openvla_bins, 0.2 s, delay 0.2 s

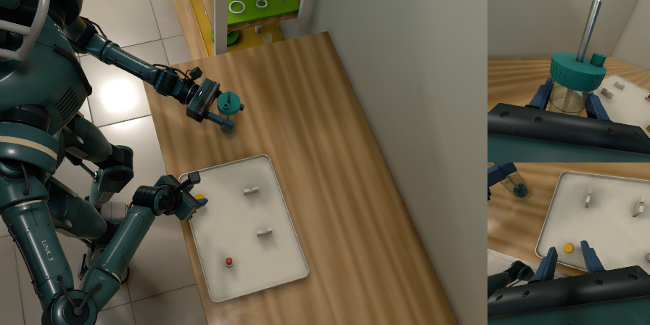R -122 82 1420, 40 -1 92, 69 67 -29, 44. L -25 -128 1518, 89 44 -7, -43 81 -41, 53. Base. Camera 1404, 4 -43 -90

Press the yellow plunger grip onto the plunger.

128 130 141 128 128 128 82 128 128 128 128 128 128 100 128 128 128
